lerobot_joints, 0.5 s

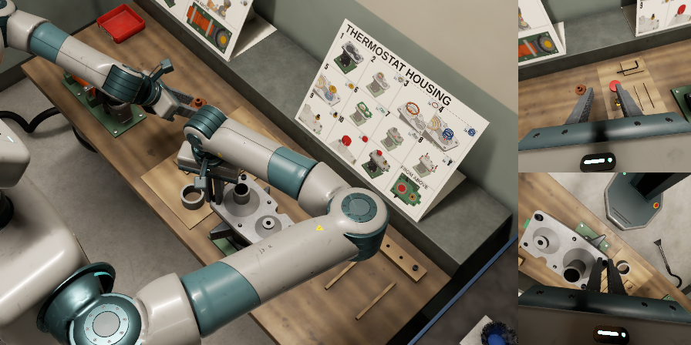R joints 87 20 -94 122 -95 87 -107, 451 -20 1030, 0 0 -100, -48 88 1, 12. L joints 69 55 -90 129 -148 70 75, 606 230 990, 62 -10 -78, -16 -99 1, 54. Torso joints 821. Base. Camera 32 -588 2234, 38 38 -84, 71 -70 0
{"right_j1.pos": 86.6, "right_j2.pos": 20.4, "right_j3.pos": -94.0, "right_j4.pos": 121.6, "right_j5.pos": -95.4, "right_j6.pos": 87.0, "right_j7.pos": -107.3, "right_grip.pos": 9, "left_j1.pos": 69.2, "left_j2.pos": 54.8, "left_j3.pos": -90.4, "left_j4.pos": 128.8, "left_j5.pos": -148.1, "left_j6.pos": 70.2, "left_j7.pos": 75.1, "left_grip.pos": 42, "t1.pos": 821.1, "forward.pos": 0.0, "left.pos": 0.0, "turn_left.pos": 0.0}

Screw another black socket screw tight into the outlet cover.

{"right_j1.pos": 85.6, "right_j2.pos": 20.5, "right_j3.pos": -91.7, "right_j4.pos": 121.5, "right_j5.pos": -94.8, "right_j6.pos": 89.0, "right_j7.pos": -32.0, "right_grip.pos": 0, "left_j1.pos": 69.8, "left_j2.pos": 54.9, "left_j3.pos": -90.1, "left_j4.pos": 129.2, "left_j5.pos": -147.3, "left_j6.pos": 70.7, "left_j7.pos": 74.9, "left_grip.pos": 42, "t1.pos": 815.1, "forward.pos": 0.0, "left.pos": -0.2, "turn_left.pos": 0.0}
